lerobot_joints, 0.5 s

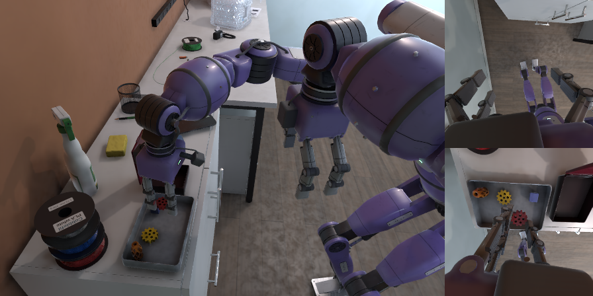R joints 127 39 -83 57 -83 88 -109, 746 -12 104, 3 -1 -100, -44 -90 0, 34. L joints 143 76 -76 117 -61 98 -105, 476 107 279, 0 0 -100, 0 -100 0, 128. Torso joints 317. Camera 719 506 688, -16 -75 -64, -98 18 3
{"right_j1.pos": 126.5, "right_j2.pos": 39.0, "right_j3.pos": -82.9, "right_j4.pos": 56.7, "right_j5.pos": -82.9, "right_j6.pos": 88.1, "right_j7.pos": -108.6, "right_grip.pos": 27, "left_j1.pos": 143.0, "left_j2.pos": 76.3, "left_j3.pos": -76.3, "left_j4.pos": 117.0, "left_j5.pos": -61.1, "left_j6.pos": 98.0, "left_j7.pos": -105.3, "left_grip.pos": 100, "t1.pos": 316.7}

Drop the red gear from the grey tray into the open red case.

{"right_j1.pos": 122.6, "right_j2.pos": 55.1, "right_j3.pos": -82.1, "right_j4.pos": 70.7, "right_j5.pos": -85.2, "right_j6.pos": 85.6, "right_j7.pos": -121.5, "right_grip.pos": 23, "left_j1.pos": 143.0, "left_j2.pos": 76.2, "left_j3.pos": -76.3, "left_j4.pos": 117.0, "left_j5.pos": -61.1, "left_j6.pos": 98.1, "left_j7.pos": -105.3, "left_grip.pos": 100, "t1.pos": 316.7}
